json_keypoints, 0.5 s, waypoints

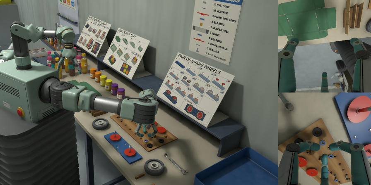R 390 -448 51, 0 0 -100, -14 99 0, 27, tips 0 -21 133, 19 11 133, -18 11 133. L 478 191 250, 0 0 -100, 0 -100 0, 142, tips 0 82 147, 71 -41 147, -71 -41 147. Base. Camera -640 -1026 923, 76 46 -46, 54 -84 4
{"right": {"points": [390.8, -448.0, 171.4, 393.7, -470.9, 51.3, 387.1, -424.6, 51.5], "thumb": [0.0, -21.5, 132.7], "index": [18.6, 10.6, 132.7], "middle": [-18.3, 10.8, 132.5]}, "left": {"points": [478.6, 191.2, 369.9, 478.4, 110.4, 249.7, 478.4, 272.5, 250.0], "thumb": [0.0, 82.0, 146.6], "index": [71.1, -41.0, 146.5], "middle": [-71.1, -41.0, 146.5]}, "base": [0.0, 0.0, 0.000]}

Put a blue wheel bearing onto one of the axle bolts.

{"right": {"points": [402.1, -448.7, 142.2, 405.4, -471.7, 22.2, 398.8, -425.4, 22.2], "thumb": [0.0, -21.5, 132.6], "index": [19.3, 11.3, 132.6], "middle": [-18.1, 10.8, 132.6]}, "left": {"points": [478.8, 191.3, 369.7, 478.5, 110.4, 249.6, 478.5, 272.5, 249.9]}, "base": [0.0, -0.1, 0.000]}
